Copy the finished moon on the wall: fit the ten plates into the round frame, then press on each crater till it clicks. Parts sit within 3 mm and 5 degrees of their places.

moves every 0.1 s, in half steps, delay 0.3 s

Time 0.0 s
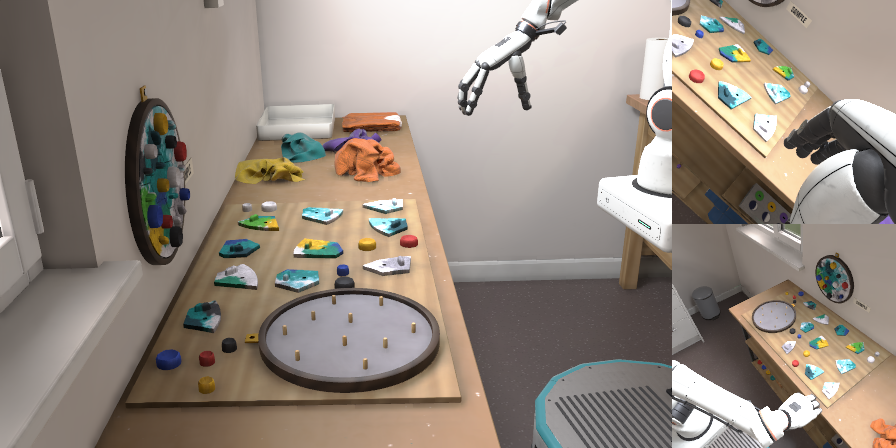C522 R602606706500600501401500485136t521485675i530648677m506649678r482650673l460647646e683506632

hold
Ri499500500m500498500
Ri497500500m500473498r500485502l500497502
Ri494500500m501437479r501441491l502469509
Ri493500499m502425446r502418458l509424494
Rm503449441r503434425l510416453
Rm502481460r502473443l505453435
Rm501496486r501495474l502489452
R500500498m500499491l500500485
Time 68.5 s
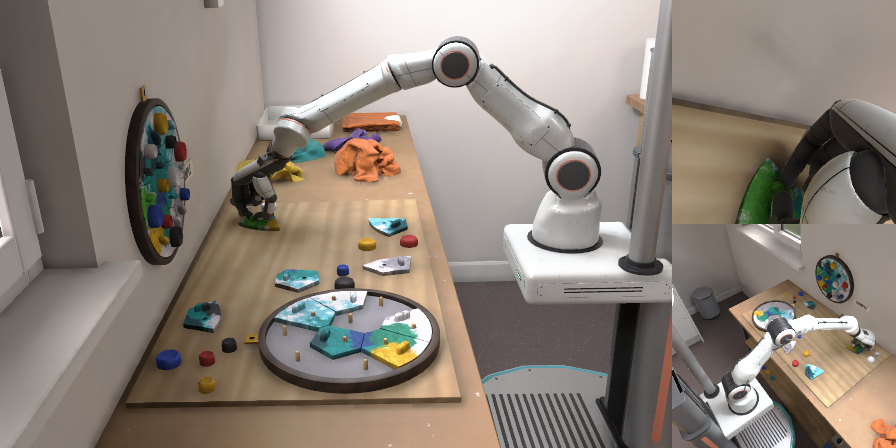C522 R438667671499600499416500554000t524552654i526579657m509561597r486557586l471554577e563565638

R540436467500490500500
R570438440500484500500
R590458425500478500500
R600486418500474498500
R604500414500474498500
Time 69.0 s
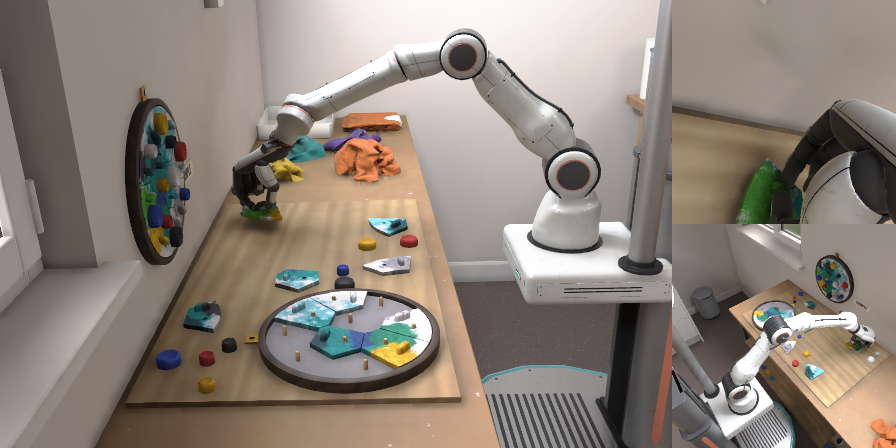C522 R442657668499600499414500551000t524552654i526579657m509561597r486557586l471554577e569559637

R603500412498474498500
R605498409498474496500
R605500411498474496500
R605500411498474496500
R602500416498474496500
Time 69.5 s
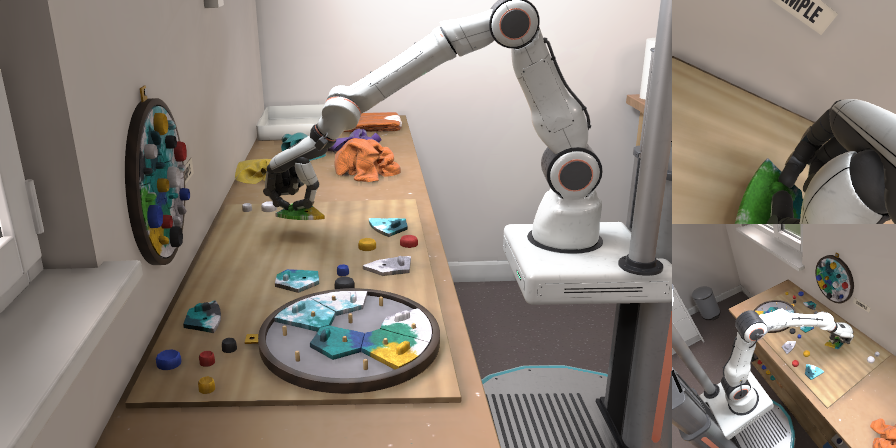C522 R468652645498600501405498530000t524552654i526579657m509561597r486557586l471554577e594542629

R581502431498480496500
R558506449498486496500
R532506471498492496500
R515502489
R506502496
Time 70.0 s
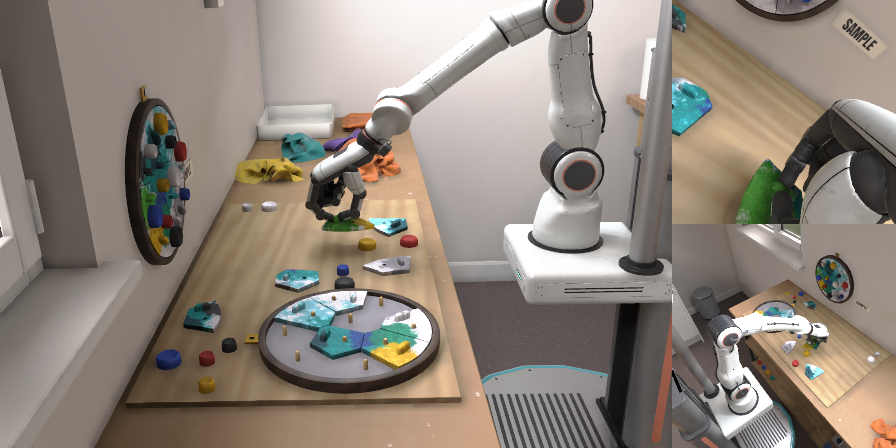C522 R494652623498600501400498508000t524552654i526579657m509561597r486557586l471554577e617536625

hold
hold
hold
hold
B500504500
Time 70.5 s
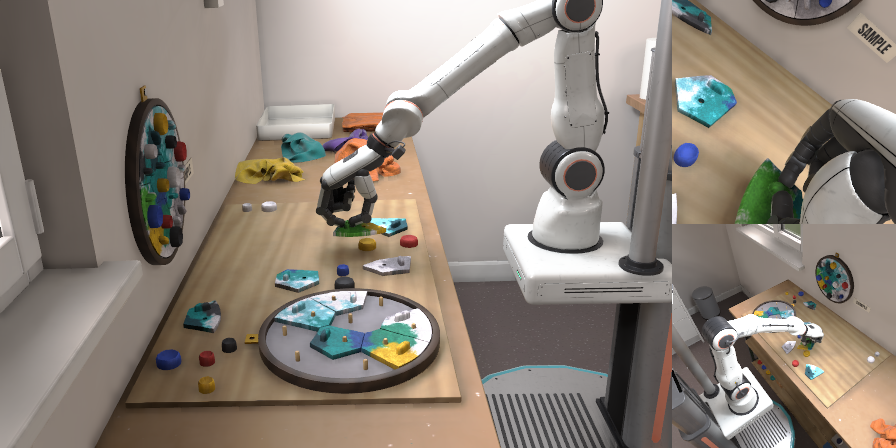C522 R498653619499600500400499504000t524552654i526579657m509561597r486557586l471554577e620536625

B500512500
B500521500
R500498498500498500500 B500529501
B500537501
B500544501
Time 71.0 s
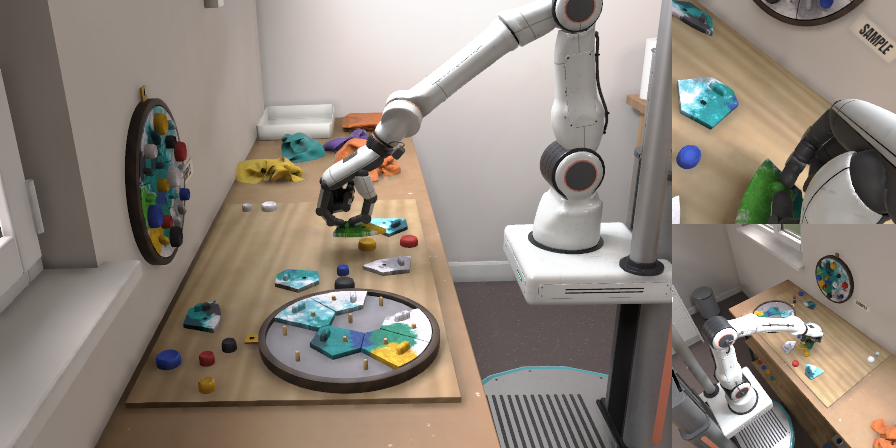C522 R498653618499600500400499504000t524552654i526579657m509561597r486557586l471554577e620536623

B500551500
B500556501
B500560501
R502498500 B500564501
B500567501
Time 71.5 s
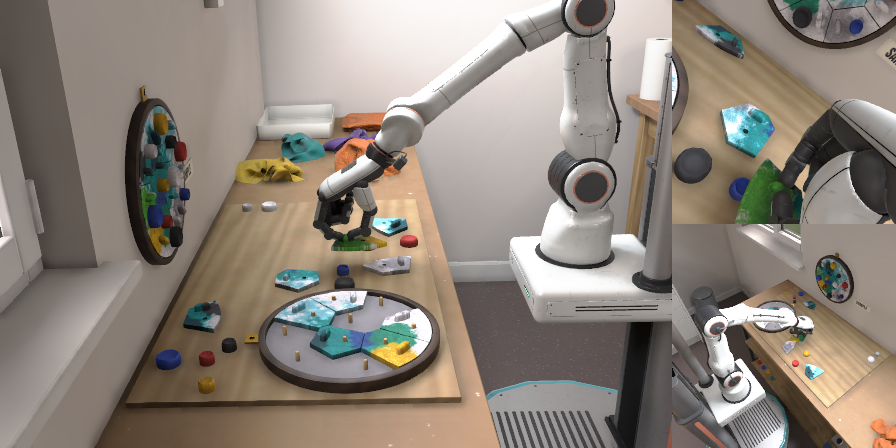C522 R497653596499600500400499503000t524552654i526579657m509561597r486557586l471554577e619536602

B500569501
B500570501
B499570501
B499569501
B500566501
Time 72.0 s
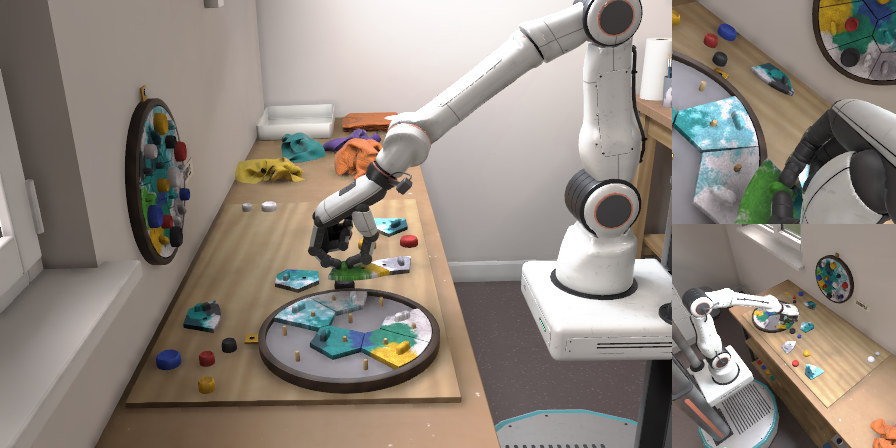C522 R496653564499600500400499503000t524552654i526579657m509561597r486557586l471554577e618536566

B500563501
B500558501
B500553501
B500548501
B500540501
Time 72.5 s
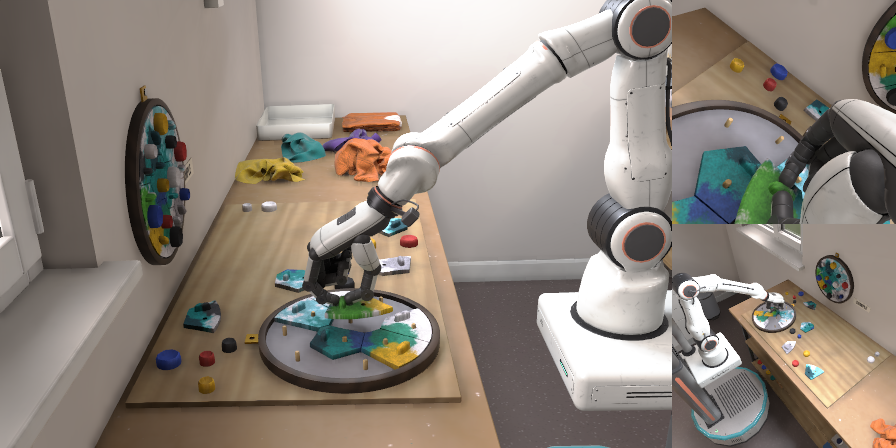C522 R495653522499600500400499503000t524552654i526579657m509561597r486557586l471554577e617536529

B500533501
B500525500
B500517500
B500509500
hold
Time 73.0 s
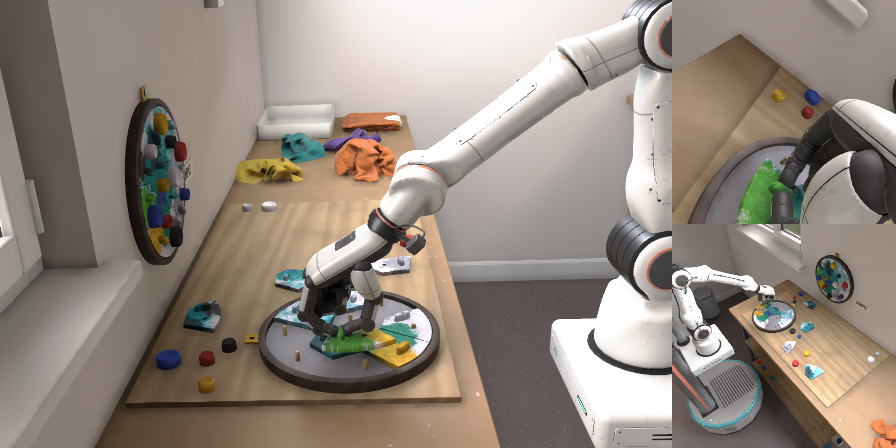C522 R495653497499600500400499502000t524552654i526579657m509561597r486557586l471554577e616536505

hold
hold
R502502502
R502506502
R502508504
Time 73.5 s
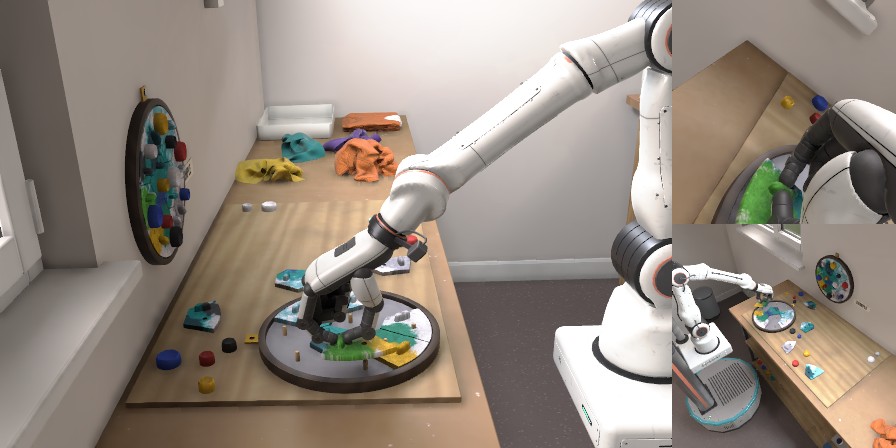C522 R494653493499600500400499502000t524552654i526579657m509561597r486557586l471554577e616536500

R500508504
R500510504
R502510504
R502510504
R502508504
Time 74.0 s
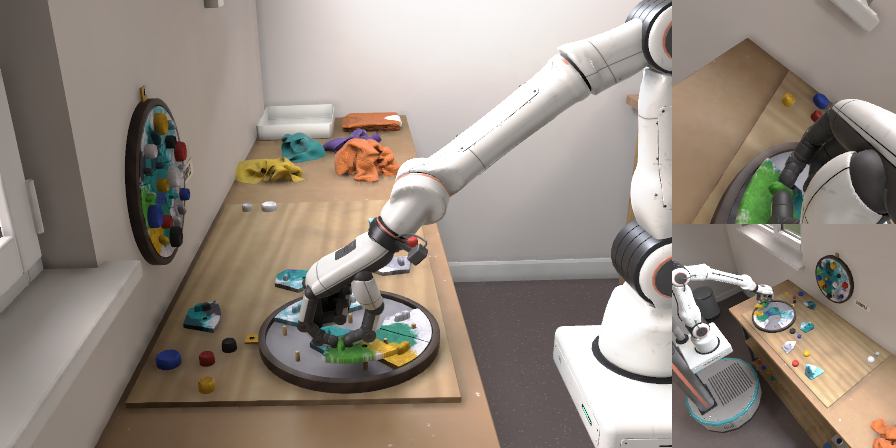C522 R495655493499600500400499502000t524552654i526579657m509561597r486557586l471554577e615536500

R502508504
R502510502
R500510502
R500510500
R502510500
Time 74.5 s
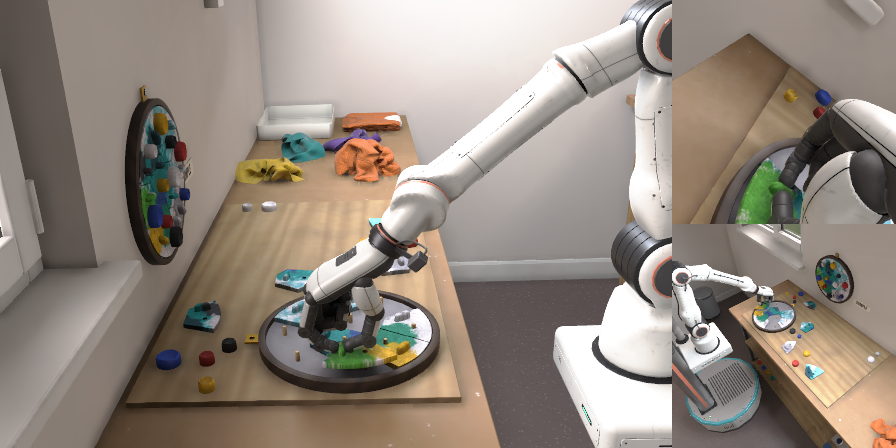C522 R495658494499600500400499502000t524552654i526579657m509561597r486557586l471554577e614536500

R502510502
R502510502
R502510500
R502508500
R500506502
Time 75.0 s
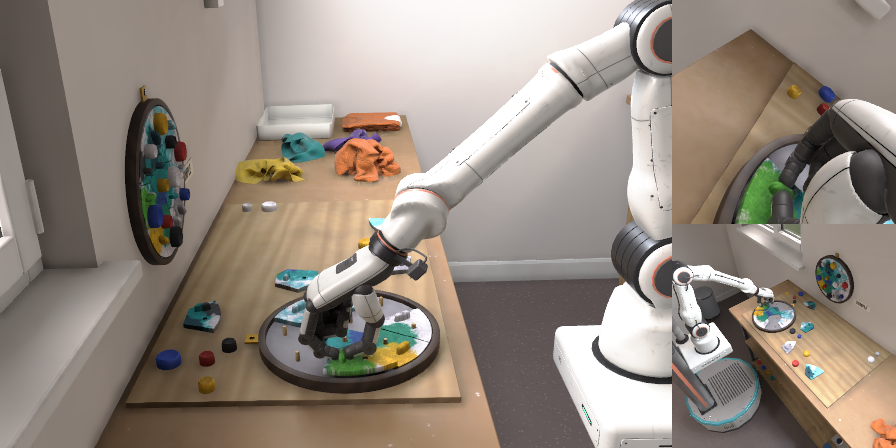C522 R495661494500600500400500502000t524552654i526579657m509561597r486557586l471554577e611537500

R500506502
hold
R502500500
hold
hold
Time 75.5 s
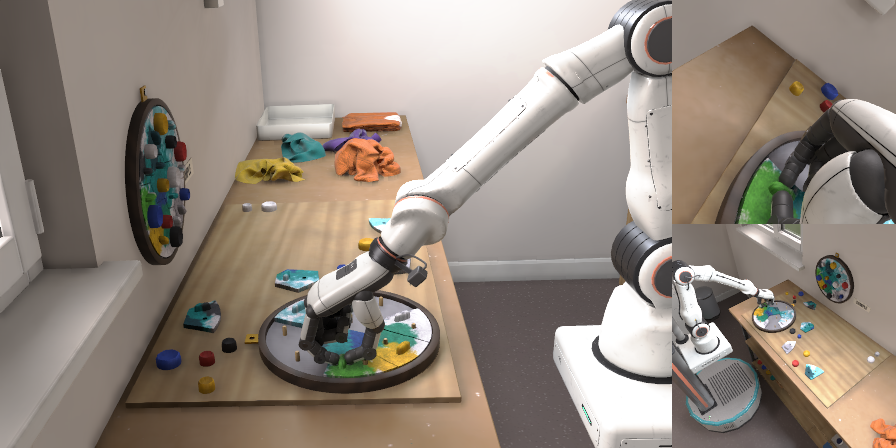C522 R495664494500600500400500502000t524552654i526579657m509561597r486557586l471554577e610537500

Rt502510495i502490495l500499500
R502498502t501504498i501496498l500499500
R500496502t500499500i500501500l500501500
Rl501501500
R500492500t500498500i500502500
R502486502t500498500i500502500
R499472508t500495500i499506500m500500501r500500501l500500501
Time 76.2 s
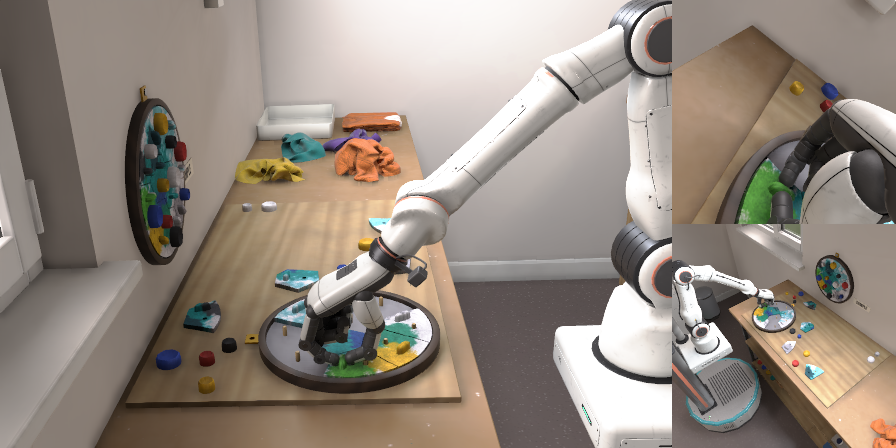C522 R495664494500600500400500502000t525550655i526580657m509561597r486557586l470554578e610537500

R494464523t500494500i499508500m500500503r500500503l500500502
R482466558t500496500l501500502
R471478593500502498500m500501506r500500503l501500502
R463490617m500501506r500500503l501500502
R460498624500502500500r500500503l500500502
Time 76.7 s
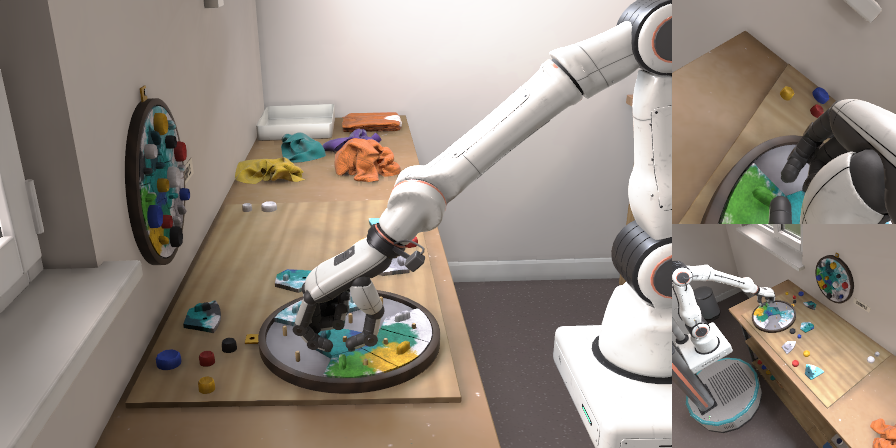C522 R494658498499600500400499502009t525544655i525588657m509561599r486557588l470554579e613536500

R460500630r500500503l500500502
R460500632502502502500l500501502
R460500632
R458500630502502502500l500501502
R460500628
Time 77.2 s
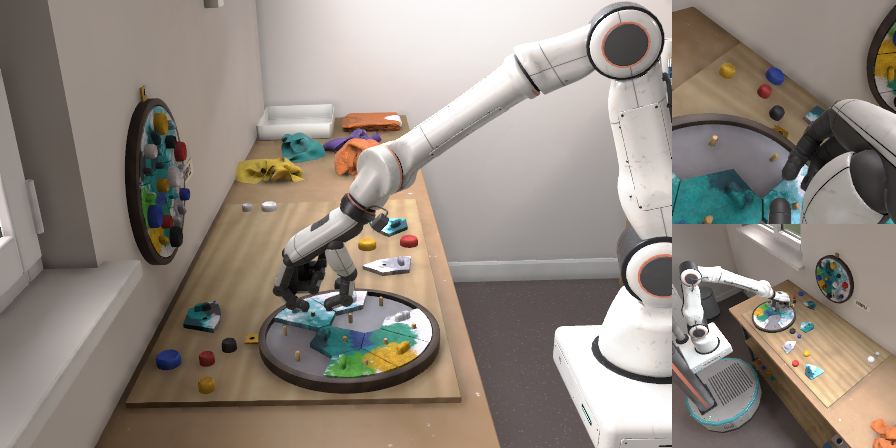C522 R483656530500600499400500504011t524544655i525590657m509562605r486557593l470554583e602539506

R460500628502504502500
R460502628
R461506621
R471516593
R481522562
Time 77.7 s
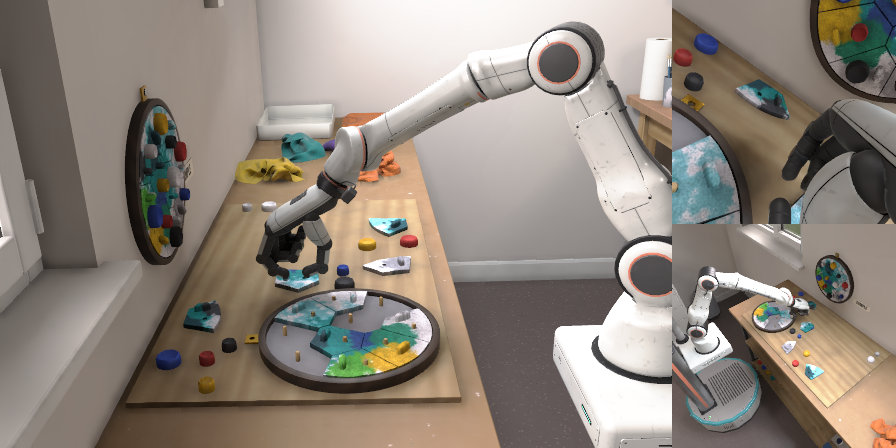C522 R471656565500600499400500506011t524544655i525590657m509562605r486557594l469555585e587547521

R490516529
R497508508
R502502498502502502500
hold
hold
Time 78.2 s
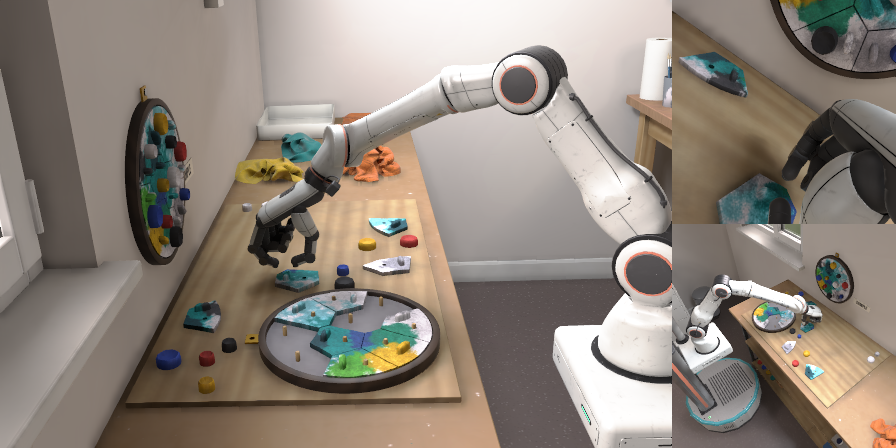C522 R465660584500600499400500506011t524544655i525590657m509562605r486557594l469555585e577557533

hold
hold
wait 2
R502496498
hold
R502498498
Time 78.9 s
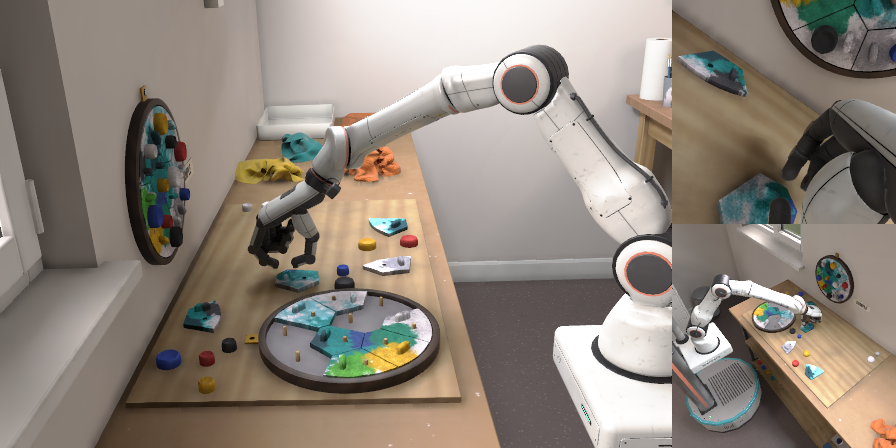C522 R465661584499600500400500507011t524544655i525590657m509562605r486557594l469555585e577556533

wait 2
R500506498t500505500i500494500
R500516498502500500500
R502524498i501494500
R502524498t500502500i501494499
R502516500t500502500i501494500
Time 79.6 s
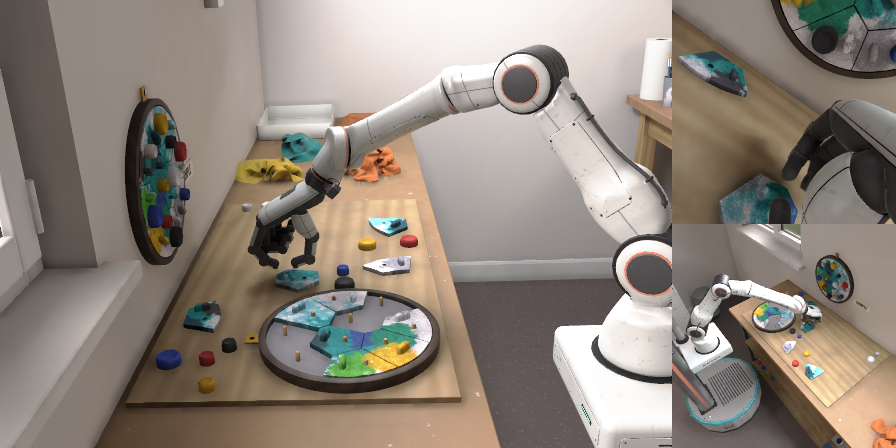C522 R465661584499600500400500507009t524545655i525588657m509562605r486557594l469555585e577557533

R502508500t500503500i500495500
Rt500504500i500501500
R502502498t500502499i500497498l501500499
Rt501506497i502492496m500500496r500500497l501501497
Rt501510494i502487493r500500496l501501496
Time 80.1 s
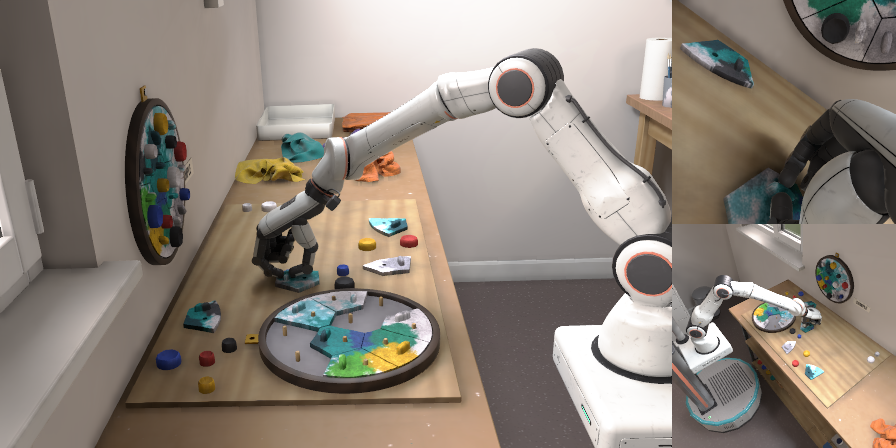C522 R465666584500600500400500507000t524550655i526579657m509562605r486557594l469555585e575558534

Rt501512494m500500495r500500496l501501496
Rt501513494i502487493m500500495r500500496l501501496
Rr500500496l502498498
Rl502498498
Rl501498499
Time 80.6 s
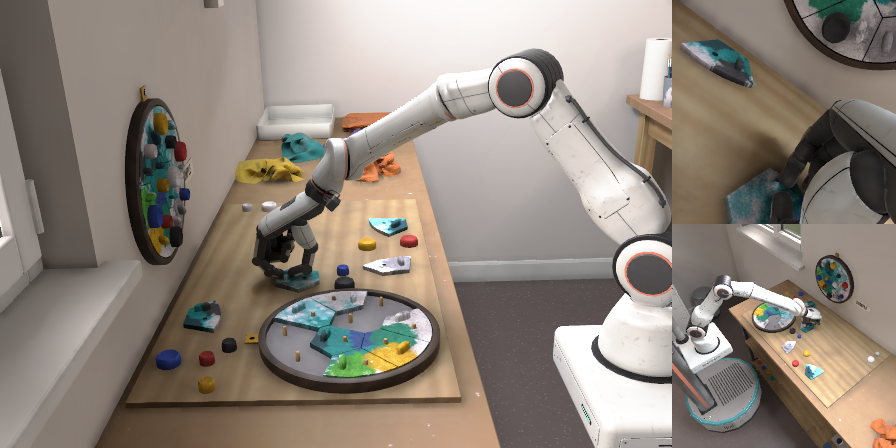C522 R465667584500600500400500507000t524551654i526578656m509562600r486557589l470557580e575558534

hold
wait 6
R504494498
R504486498
R504468498500504500500
R506452496500510500500
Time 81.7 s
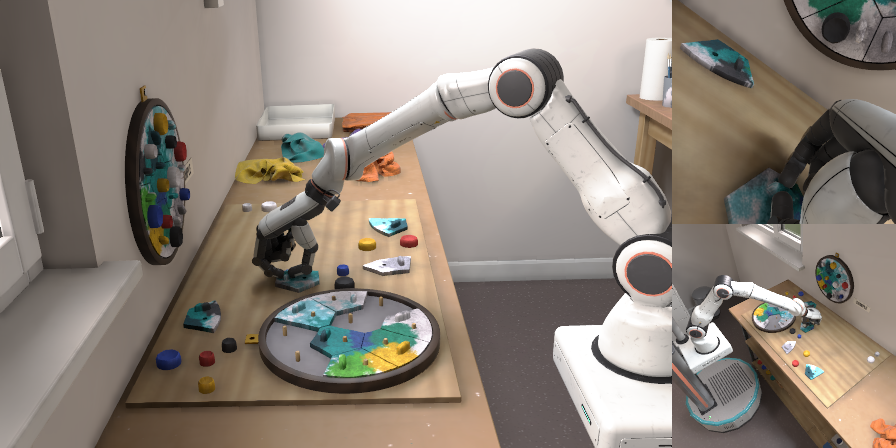C522 R465667584500600500400500507000t524551654i526578656m510562597r487557586l471554578e575558534

R511446485500522500500
R516452479500534500500
R518462475502540500500
R518476476502538498500
R516486479502536498500
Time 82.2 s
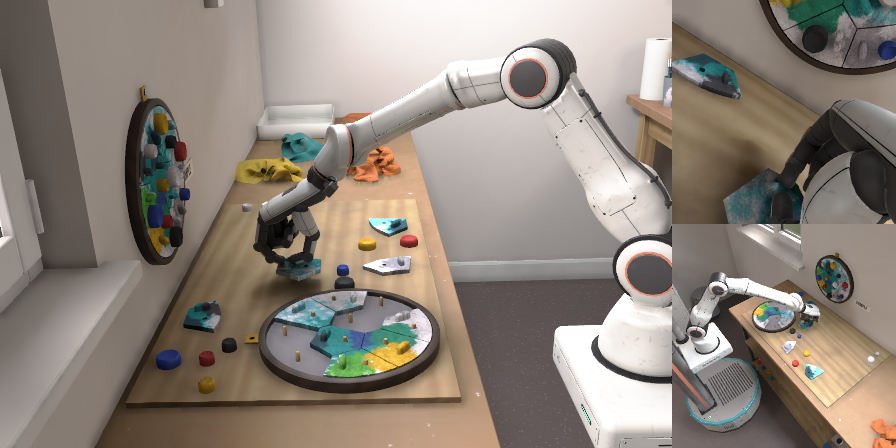C522 R467657581499600500402500519000t524551654i526578656m510562597r487557586l471554578e579554530

R515492481502534498500
R516494479502534498500
R516496477502536500500
R518498478502538500500
R518498476502542498500
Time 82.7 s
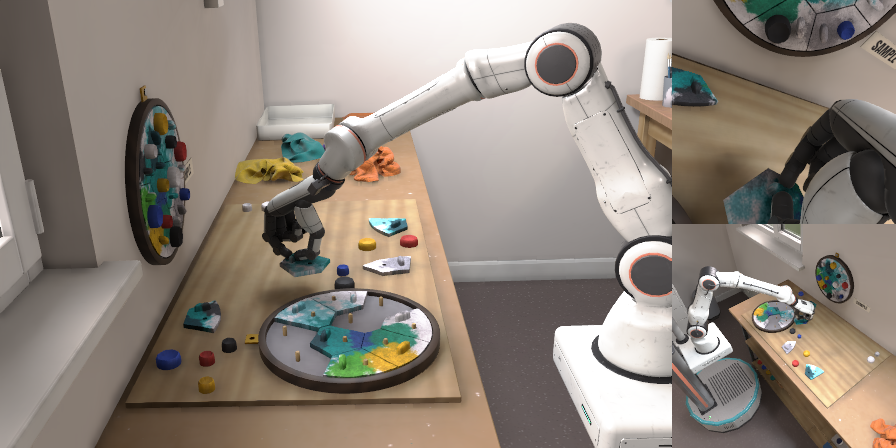C522 R471653576500600500414500552000t524551654i526578656m510562597r487557586l471554578e586547521

R520498472502546498500
R524498468502552498500
R529498464502564498500
R533498459502574498500
R535498455502576496500
